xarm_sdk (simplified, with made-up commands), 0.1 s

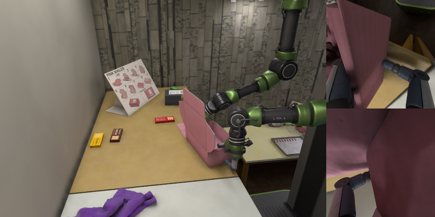R 552 -177 16, 59 45 -67, -43 88 22, 0, tips 0 -8 128, 12 6 130, -12 6 129. L 465 41 18, 11 -47 -88, -13 87 -48, 6, tips 0 11 127, 12 -12 130, -12 -12 130. Base. Camera 809 766 643, -11 -90 -43, -99 14 -4
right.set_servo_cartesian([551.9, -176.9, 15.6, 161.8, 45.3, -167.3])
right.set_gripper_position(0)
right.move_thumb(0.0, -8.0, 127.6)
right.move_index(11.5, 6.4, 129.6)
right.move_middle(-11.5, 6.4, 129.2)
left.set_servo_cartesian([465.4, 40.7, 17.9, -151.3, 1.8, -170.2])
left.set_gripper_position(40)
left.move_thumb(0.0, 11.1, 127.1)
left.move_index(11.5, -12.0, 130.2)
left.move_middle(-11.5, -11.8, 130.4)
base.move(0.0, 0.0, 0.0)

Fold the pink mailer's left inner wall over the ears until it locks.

right.set_servo_cartesian([529.6, -182.9, 13.6, 161.8, 45.3, -172.8])
right.move_thumb(0.0, 0.1, 124.3)
right.move_index(11.5, -5.5, 119.0)
right.move_middle(-11.5, -1.6, 124.9)
left.set_servo_cartesian([466.4, 40.3, 19.3, -149.8, 2.1, -176.0])
left.set_gripper_position(0)
left.move_thumb(0.0, 3.0, 125.9)
left.move_index(11.5, 2.9, 117.2)
left.move_middle(-11.5, 4.1, 116.4)
base.move(-0.2, 0.0, 0.0)
